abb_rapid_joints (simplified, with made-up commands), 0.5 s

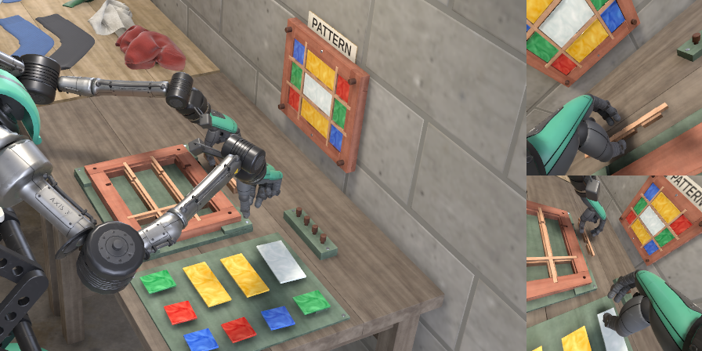R joints 41 53 -35 98 71 -64 -14, 537 -237 117, 0 1 -100, 76 65 1, 26, tips 15 26 124, 24 67 125, 7 67 125, -10 41 66, -21 39 59. L joints 49 13 -49 74 16 -69 42, 616 48 39, 0 0 -100, -100 2 0, 33, tips 15 -22 125, 24 -71 126, 7 -71 126, -10 -40 66, -21 -39 60. Torso joints 290. Base. Camera -174 -1449 1159, 43 71 -57, 88 -48 7
T_ROB_R: MoveAbsJ [41.1,53.0,-35.4,97.8,70.6,-64.0,-14.0], v10, fine, tool0;
T_ROB_R: g_MoveTo 26.0;
T_ROB_R: Set_thumb [15.5,26.1,124.3];
T_ROB_R: Set_index [24.0,66.7,124.9];
T_ROB_R: Set_middle [6.6,67.4,125.1];
T_ROB_R: Set_ring [-10.3,40.7,65.7];
T_ROB_R: Set_little [-21.2,38.7,59.3];
T_ROB_L: MoveAbsJ [49.2,12.9,-49.1,74.0,15.8,-69.4,42.3], v10, fine, tool0;
T_ROB_L: g_MoveTo 33.3;
T_ROB_L: Set_thumb [14.8,-22.4,124.8];
T_ROB_L: Set_index [24.1,-70.8,125.8];
T_ROB_L: Set_middle [6.5,-70.6,125.7];
T_ROB_L: Set_ring [-9.8,-40.1,65.8];
T_ROB_L: Set_little [-21.2,-38.5,59.5];
Set_torso [289.7];
Set_base [0.0,0.0,0.0];

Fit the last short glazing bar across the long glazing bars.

T_ROB_R: g_MoveTo 25.5;
T_ROB_R: Set_thumb [15.6,25.8,124.3];
T_ROB_R: Set_index [24.1,65.9,124.9];
T_ROB_R: Set_middle [6.6,66.8,125.1];
T_ROB_R: Set_ring [-10.4,40.5,65.9];
T_ROB_R: Set_little [-20.8,39.1,59.1];
T_ROB_L: MoveAbsJ [47.9,12.2,-49.7,70.9,14.5,-65.8,42.5], v60, fine, tool0;
T_ROB_L: g_MoveTo 18.2;
T_ROB_L: Set_thumb [14.8,-30.7,124.3];
T_ROB_L: Set_index [24.1,-61.4,125.4];
T_ROB_L: Set_middle [6.5,-62.6,125.2];
T_ROB_L: Set_ring [-9.8,-40.0,65.8];
T_ROB_L: Set_little [-20.9,-38.6,59.6];
